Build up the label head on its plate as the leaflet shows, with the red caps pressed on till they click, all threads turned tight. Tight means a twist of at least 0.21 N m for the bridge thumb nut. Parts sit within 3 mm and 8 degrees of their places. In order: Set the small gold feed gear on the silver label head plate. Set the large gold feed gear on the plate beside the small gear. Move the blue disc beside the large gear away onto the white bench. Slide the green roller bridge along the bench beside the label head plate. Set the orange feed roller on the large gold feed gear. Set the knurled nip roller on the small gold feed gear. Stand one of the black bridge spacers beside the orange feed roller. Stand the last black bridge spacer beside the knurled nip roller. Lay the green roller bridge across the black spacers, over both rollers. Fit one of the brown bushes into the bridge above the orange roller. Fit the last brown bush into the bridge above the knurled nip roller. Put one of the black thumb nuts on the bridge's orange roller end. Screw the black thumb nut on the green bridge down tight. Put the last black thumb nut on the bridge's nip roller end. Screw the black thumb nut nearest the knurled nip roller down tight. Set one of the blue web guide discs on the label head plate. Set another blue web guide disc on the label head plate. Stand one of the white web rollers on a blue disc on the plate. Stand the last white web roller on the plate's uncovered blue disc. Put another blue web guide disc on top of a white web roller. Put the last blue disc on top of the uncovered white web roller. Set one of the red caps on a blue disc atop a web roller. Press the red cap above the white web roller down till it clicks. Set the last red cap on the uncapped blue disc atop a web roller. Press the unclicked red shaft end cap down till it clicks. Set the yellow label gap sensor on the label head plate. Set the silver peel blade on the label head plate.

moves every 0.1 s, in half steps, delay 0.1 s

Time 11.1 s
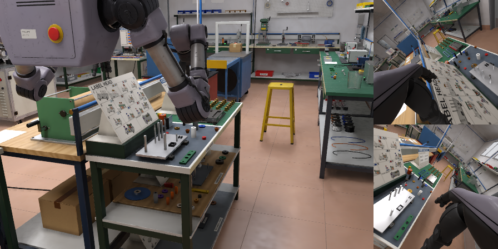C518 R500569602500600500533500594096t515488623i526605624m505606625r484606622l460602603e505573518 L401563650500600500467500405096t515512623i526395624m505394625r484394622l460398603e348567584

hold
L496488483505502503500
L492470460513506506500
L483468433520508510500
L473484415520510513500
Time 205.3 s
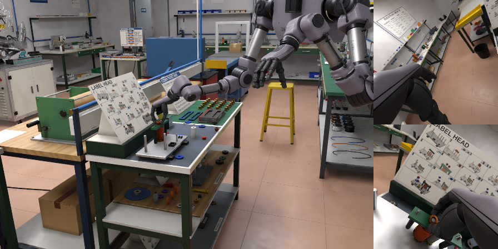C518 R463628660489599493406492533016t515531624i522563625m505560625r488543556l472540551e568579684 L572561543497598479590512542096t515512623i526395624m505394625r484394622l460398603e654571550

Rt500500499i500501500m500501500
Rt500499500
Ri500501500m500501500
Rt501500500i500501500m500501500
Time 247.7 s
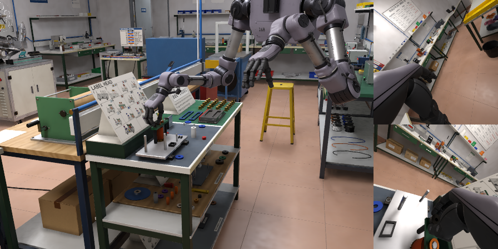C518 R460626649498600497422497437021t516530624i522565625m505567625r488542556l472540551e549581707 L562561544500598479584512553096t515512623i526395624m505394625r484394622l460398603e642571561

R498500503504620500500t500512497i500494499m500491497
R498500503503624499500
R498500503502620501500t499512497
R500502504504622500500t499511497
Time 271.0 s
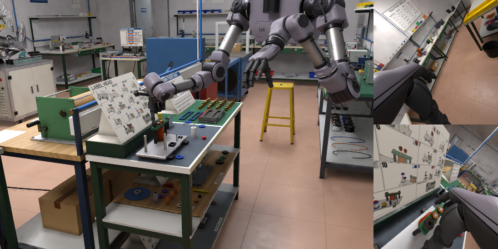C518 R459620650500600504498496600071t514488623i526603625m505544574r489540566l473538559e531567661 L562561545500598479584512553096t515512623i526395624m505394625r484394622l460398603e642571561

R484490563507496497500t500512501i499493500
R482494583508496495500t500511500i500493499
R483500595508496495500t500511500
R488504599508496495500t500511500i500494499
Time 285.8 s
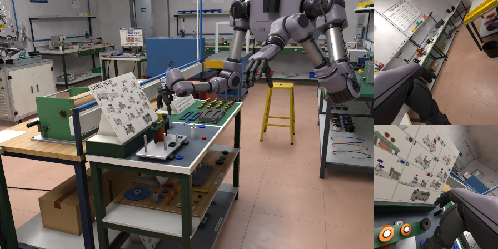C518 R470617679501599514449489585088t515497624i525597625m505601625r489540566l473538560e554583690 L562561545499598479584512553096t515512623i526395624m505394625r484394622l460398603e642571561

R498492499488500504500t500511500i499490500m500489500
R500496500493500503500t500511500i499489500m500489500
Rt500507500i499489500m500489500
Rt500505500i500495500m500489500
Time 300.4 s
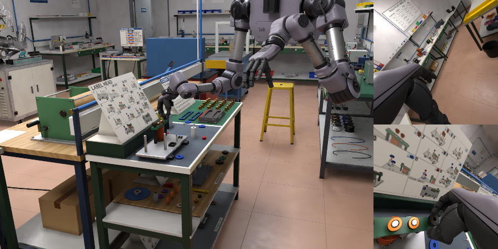C518 R470625679498600503431497572033t515523624i523571625m505572625r489539563l473537556e558583697 L562561545500598479584512553096t515512623i526395624m505394625r484394622l460398603e642571561

R502498501499380502500
R502498501499380502500t500499500i500501500l500500501
R502498501497382501500r500500501
R502498501497382501500
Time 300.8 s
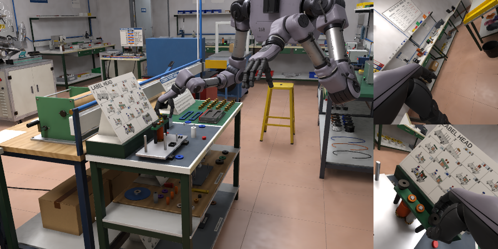C518 R470625679496600501400497495034t515522624i523571625m505572625r489540565l473538559e565580722 L562561545500598479584512553096t515512623i526395624m505394625r484394622l460398603e642571561

R501498503497382501500
R499498502498388499500
R499496502497396498500
R499498502497394498500
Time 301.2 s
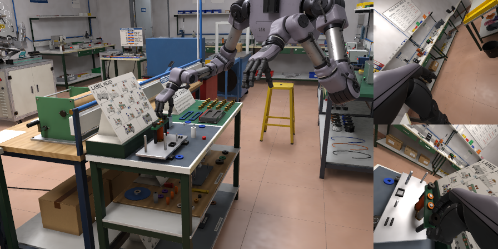C518 R470626680497600499428497430035t515522624i523572625m505572625r489540566l473538559e553566746 L562561545499598479584512553096t515512623i526395624m505394625r484394622l460398603e642571561

R496498502498396499500
R496496500498392499500
R497496498498384496500t500501500m500498500
R497494498498380496500t500504500i500496500m500495500
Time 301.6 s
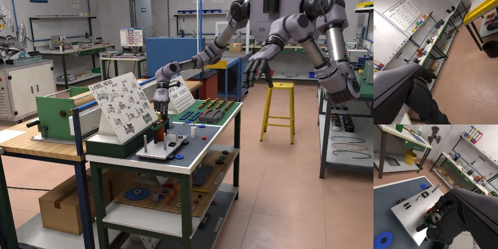C518 R470626680499600498506498400035t515522624i523572625m505572625r489540566l473538559e535557748 L562561545500598479584512553096t515512623i526395624m505394625r484394622l460398603e642571562

R500496496499384497500m500495500
R502496497499422497500t500504500m500498499
R502498497499466497500t500504500i500496500m500501499
R501498503t500501500i500499500m500499500
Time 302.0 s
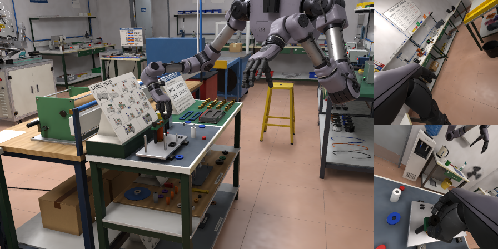C518 R470625680502600497566496425027t515526624i522568625m505567625r489540566l473538559e523563728 L562561544500598479584512553096t515512623i526395624m505394625r484394622l460398603e642571562

Rt500506498i500498499m500495499r500500499l500500499
Rt502517495i499493498m500489497r500500497l500500498
Rt503527490i499488496m500485494l500500497
R498500499500522500500t502527490i499489497r500500497
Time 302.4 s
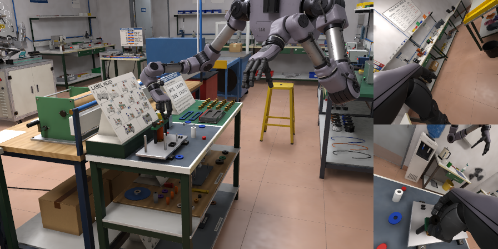C518 R470625680503600497567496426021t515529623i522564624m505566625r489540564l473538558e523564726 L562561545500598479584512553096t515512623i526395624m505394625r484394622l460398603e642571562

R500500500502568501500t501520494i499493498m500488496r500500497l500500498
R500500500502604501500t501516495i500494499m500490497r500500497l500500498
R500500500500618500500t500514496i500495499r500500497l500500498
R500502500499616502500m500490497r500501497l500500498
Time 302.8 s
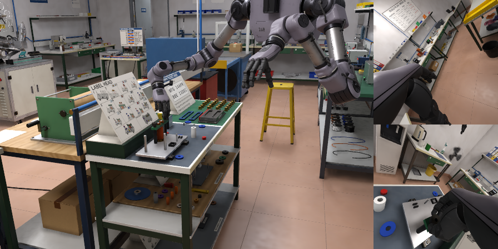C518 R470625680501600498522498402020t516531623i522564624m505566625r489540561l473538555e529560739 L562561545500598479584512553096t515512623i526395624m505394625r484394622l460398603e642571561

R500502500498612503500t500513496l500501498
R500500500498608503500t500512497m500491497r500501498l500501498
R500500500499602502500t500510497i500495499r500501498l500501498
R500502500499604502500t500509497i500496499l500501498
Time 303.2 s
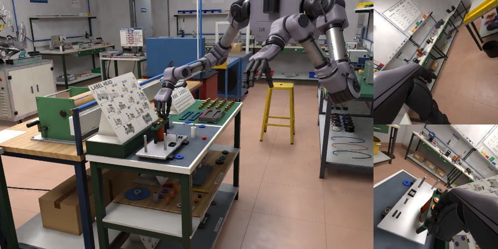C518 R471625679499600497446497416021t516530624i522565625m505566626r488541558l473539553e544559751 L562561545500598479584512553096t515512623i526395624m505394625r484394622l460398603e642571561

R499502502501608503500m500492497r500501499
R499502502502614501500r500501499l500501499
R499502502502620501500t499511497i500495499m500491497r500501499
R499502502502620501500t499513496i500494498m500490496
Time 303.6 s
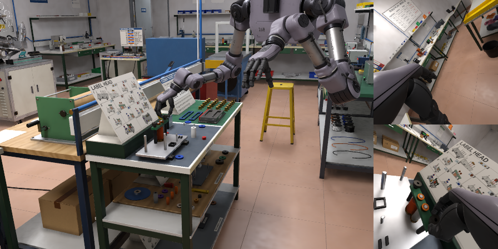C518 R470625679497600498405496469021t516530623i522565625m505566625r488542556l472540551e561574735 L562561544500598479584512553096t515512623i526395624m505394625r484394622l460398603e642571562

R499500502504618500500
R498500503503620499500
R500502504503620499500t499514496
R501502506503618499500t500512497m500491497
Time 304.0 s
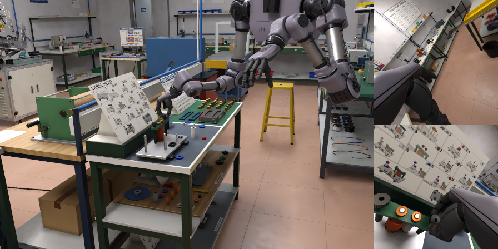C518 R469625678496600501421497561021t516530623i522564624m505566625r488543556l472540551e563583706 L561561544499598479584512553096t515512623i526395624m505394625r484394622l460398603e642571562

R502500504502620497500t500505499i500498500m500497499
R502500504502614497500t500500499i500501500m500501500
R502500504502580497500t500499500
R501500503503534499500i500501500m500502500
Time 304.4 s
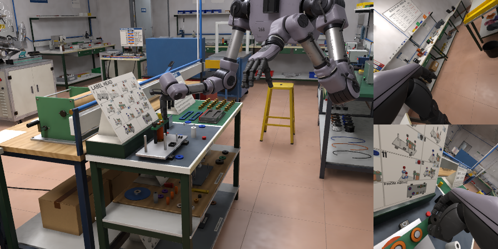C518 R469625679499600504491496600024t516528624i522566625m505566625r488543556l472540551e547581688 L561561545499598479584512553096t515512623i526395624m505394625r484394622l460398603e642571562

Rt500499500
R500500500500500500500t500499500i500502500m500503500
Rt500498500i500503500m500503500
R499500502500496500500i500502500
R500502500500462500500m500502500r500499502l500499502
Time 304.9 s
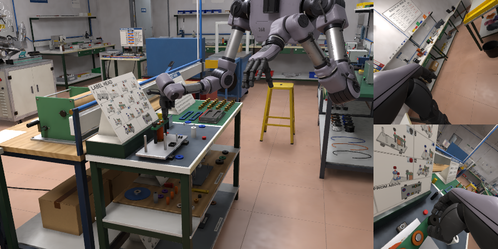C518 R470625679500600504499496600028t516526624i522568625m505569625r488543556l472540551e544580686 L562561545499598479584512553096t515512623i526395624m505394625r484394622l460398603e642571562

R503502499498416499500t500498500i500501500r500499505l500499504
R506502501498388499500i500502500r500497506l501498505
R503500502500382500500t499498500r500498506l500498505
R502498501501378503500r500499505l500499504
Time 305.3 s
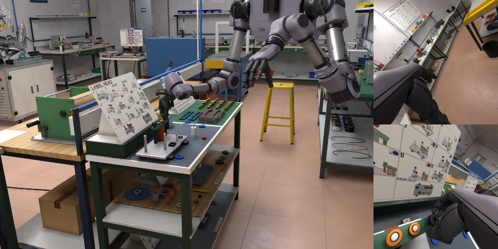C518 R470625679499600503461497592031t516524624i523569625m505571625r488541559l473539554e555583694 L562561545500598479584512553096t515512623i526395624m505394625r484394622l460398603e642571561

R502498501499380502500r500500504l500500503
R503498502499380502500l500500502
R502498501499380502500
R502498501497378501500
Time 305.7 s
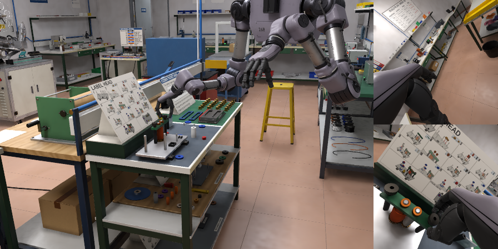C518 R470625679497600502402497521034t515523624i523571625m505571625r489540565l473538559e565582716 L562561545500598479584512553096t515512623i526395624m505394625r484394622l460398603e642571561

R502498501497382501500
R499498502497386501500
R499498502498392499500
R499498502498396499500
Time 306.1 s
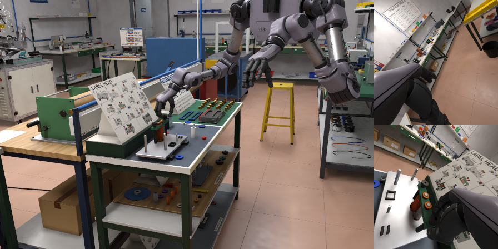C518 R471626679497600499420497440034t515523624i523571625m505571625r489540566l473537559e556568743 L562561545499598479584512553096t515512623i526395624m505394625r484394622l460398603e642571561

R499498502498398499500
R497498501498394496500
R496496500498388496500
R497494498497382498500t500501500m500498500
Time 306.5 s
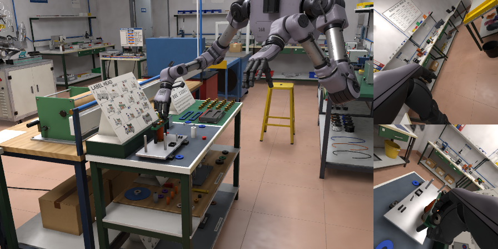C518 R470626680499600498482498402034t515523624i523571625m505571625r489540566l473537559e538557749 L562561545499598479584512553096t515512623i526395624m505394625r484394622l460398603e642571562

R499496497497380498500t500504500i500497500m500495500
R499496497499394497500
R500496496499434497500i500497501m500501500
Rt500503501i500497501m500502500
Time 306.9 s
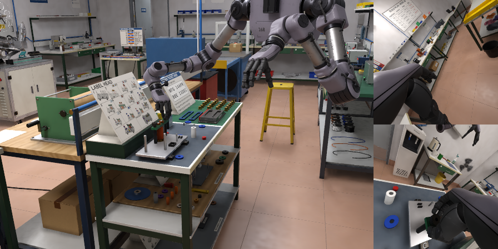C518 R470625680501600497559496419028t515526624i522569625m505568625r489540566l473537559e524563730 L562561545500598479584512553096t515512623i526395624m505394625r484394622l460398603e642571562

Rt500498500i500496500
Rt501504499i500498499m500495499
Rt502515496i499493498m500488497r500501498l500500498
R498500499500510500500t500502500i500499500m500498500r500500501l500500501
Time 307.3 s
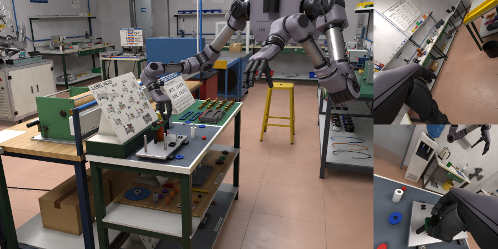C518 R470625680503600497567496426026t515527624i522565625m505569625r489540566l473537559e523564726 L562561545500598479584512553096t515512623i526395624m505394625r484394622l460398603e642571562

R500500500500552500500t500501500m500500501r500500501l500500501
R502500501502594501500t501512497i500495499m500495498r500500499l500500499
R503502502500614500500t502523492i499489496m500490495r500500497
R502502501499618502500t502520493m500489495
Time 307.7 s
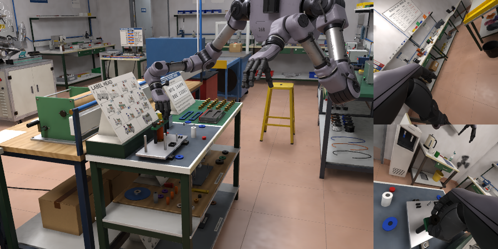C518 R470625680502600497547497412024t515528624i522566625m505567626r489540566l473537560e528561737 L561561544499598479584512553096t515512623i526395624m505394625r484394622l460398603e642571561

R500500500499612502500t502518495i499489497m500488496r500500497l500500497
R501498498498604503500t502516495m500489496r500500497
R501498498498602503500
R501500498498604503500t501514496i499491498m500491497r500500497l500500498
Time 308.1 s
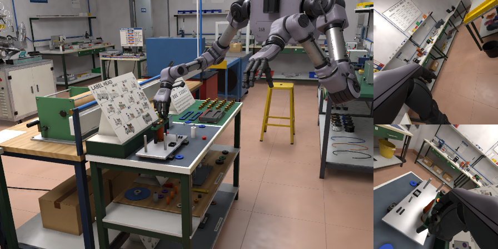C518 R470625679499600498459498409020t515531624i522565625m505566625r489540562l473537556e542559750 L562561545500598479584512553096t515512623i526395624m505394625r484394622l460398603e642571561

R498500499499606502500t501512497i499492498m500492498l500501498
R498500499502612501500t501510497i499493498m500493498r500501497l500501498
R497500501502618501500t501509498i499494498l500501498
R499500502502620501500t500507498m500494498r500501498l500501498
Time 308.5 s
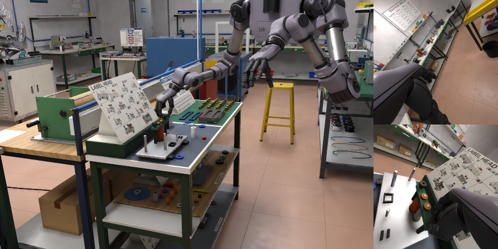C518 R470625679497600498407497463021t515530624i522565625m505566625r489540559l473538553e560573737 L562561545500598479584512553096t515512623i526395624m505394625r484394622l460398603e642571562

R499500502503618502500t500506499i500495499r500501498
R499500502504620500500m500495498r500501499l500501499
R499500502503618499500r500501499l500501499
R498500503503620499500
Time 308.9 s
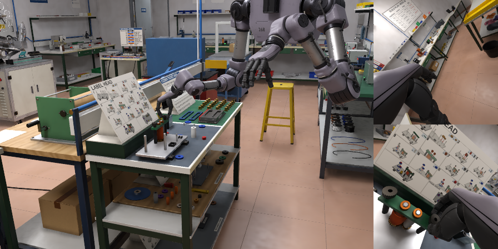C518 R470625678497600501411497546022t516530624i522565625m505566625r488542556l472539551e564583708 L562561544500598479584512553096t515512623i526395624m505394625r484394622l460398603e642571562

R501500503503618499500t500503499i500497499m500498499
R501500503503620499500t500501500i500501500m500501500l500499501
R501500503503592499500t500500499
R501500503501548498500t500499500i500501500m500501500
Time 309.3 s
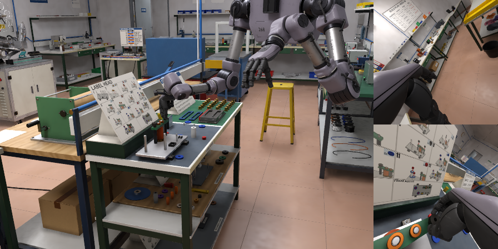C518 R469625679499600503477496597023t516528624i522566626m505566625r488542556l472540551e549582689 L561561545499598479584512553096t515512623i526395624m505394625r484394622l460398603e642571562

R501500503i500501500m500501500
R501500503500502500500t500499500i500501500m500502500
Rt500496500i500505500m500505500r500499501
Rt500495500m500504500r500499505l500499503
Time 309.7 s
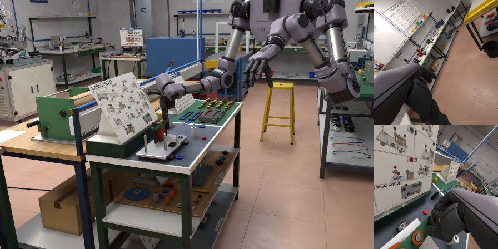C518 R470625679500600504499496600027t516526624i522567626m505568625r488542556l473539552e544580687 L562561545500598479584512553096t515512623i526395624m505394625r484394622l460398603e642571562

Ri500503500r500497506l500499505
R500500500500470500500t500499500r500498506
R501500498500424500500r500499505l500500505
R504502500500392500500r500500504
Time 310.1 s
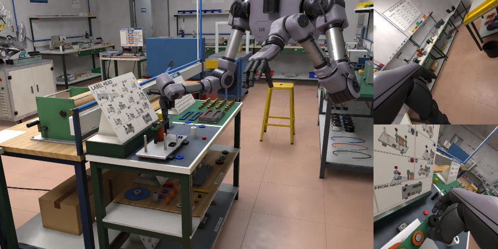C518 R469625679499600504491496600035t515522624i523572626m505572625r489540562l473538556e545580687 L561561545499598479584512553096t515512623i526395624m505394625r484394622l460398603e642571561

R506502501500382500500
R502500501500380500500
R502498501499380502500
R502498501499380502500r500500501
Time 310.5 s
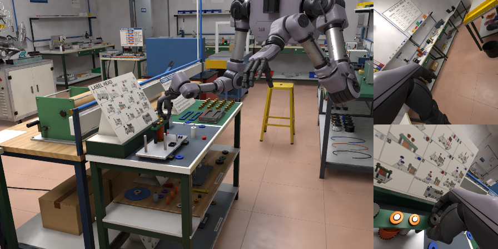C518 R470626679498600503422497563034t515522624i523571626m505572625r489540565l473538559e562584702 L562561545500598479584512553096t515512623i526395624m505394625r484394622l460398603e642571561

R503498502499378502500
R502498501497378501500
R502498501497380501500
R499498502497384501500
